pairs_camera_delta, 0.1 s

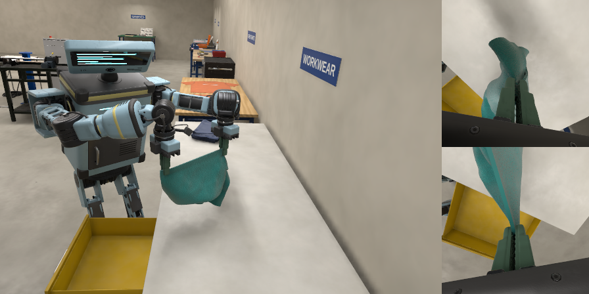R -190 81 1050, -5 92 40, 68 32 -66, 3. L 10 19 1234, -6 92 40, 69 32 -65, 4. Base. Camera 1614, 5 -92 -39

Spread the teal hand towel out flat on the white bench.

R: position x=-1 y=+1 z=-1 rotation rx=-0.2 ry=+0.2 rz=+0.2 grip=+1 | L: position x=+1 y=+0 z=+0 rotation rx=+0.1 ry=+0.1 rz=+0.0 grip=-2 | base forward=+0 left=+0 turn_left=+0.0
